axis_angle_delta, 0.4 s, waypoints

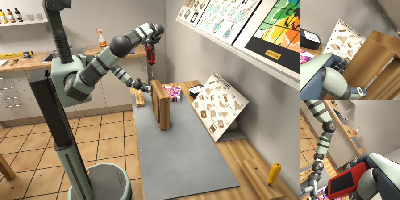R 530 -17 449, 0 17 -99, 2 99 17, 26, tips -16 18 97, 19 51 104, 5 61 105, -12 60 102. L 557 -26 151, -18 -98 -9, -98 18 0, 52, tips 12 -7 105, 17 -70 105, 4 -71 105, -10 -71 103. Base. Camera 107 -1086 816, 30 80 -53, 92 -39 -7

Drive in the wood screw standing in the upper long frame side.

right position: 0.0 0.0 -0.7; rotation: -0.60 0.80 0.01 0.6; gripper: 1.1; thumb: 2.9 4.8 -2.1; index: -0.2 -2.0 -1.0; middle: -0.1 -1.7 -0.6; ring: 0.2 -0.8 -0.2
left position: 0.0 0.0 0.0; rotation: -0.27 0.88 -0.40 0.1; gripper: 3.7; thumb: 0.3 -4.0 -1.1; index: 0.1 2.5 -0.5; middle: 0.0 1.2 -0.3; ring: 0.0 0.6 0.0
base: 0.0 0.0 0.0
